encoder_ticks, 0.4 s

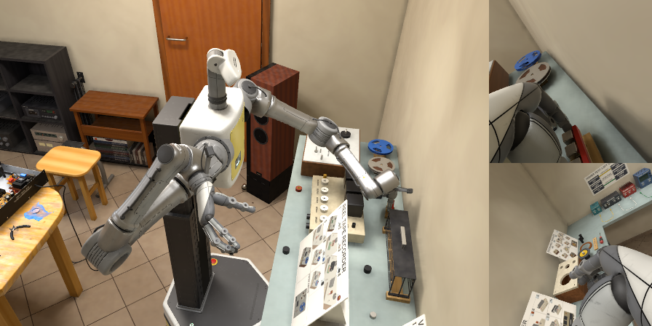R joints -45 66 109 144 -106 105 -49, 258 -533 550, 91 -9 -39, -16 -97 -16, 104, tips 9 -10 133, 25 112 135, 7 113 135, -11 113 131. L joints 59 23 -70 66 36 -99 140, 749 189 58, 14 -2 -99, -13 -99 0, 32, tips 13 -15 134, 17 -80 135, 7 -48 70, -11 -45 62. Torso joints 792. Base. Camera 420 -1241 1305, -17 77 -61, 98 21 -1
1539,2797,3285,3685,846,3240,1486,104,9,-10,133,25,112,135,7,113,135,-11,113,131,2723,2309,1250,2797,2453,917,3639,32,13,-15,134,17,-80,135,7,-48,70,-11,-45,62,792,0,0,2048

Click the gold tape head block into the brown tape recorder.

1539,2797,3286,3685,847,3240,1486,104,9,-10,133,25,112,135,7,113,135,-11,113,131,2697,2409,1311,2990,2459,805,3648,18,14,-35,131,19,-61,131,7,-49,68,-11,-47,60,792,0,0,2048
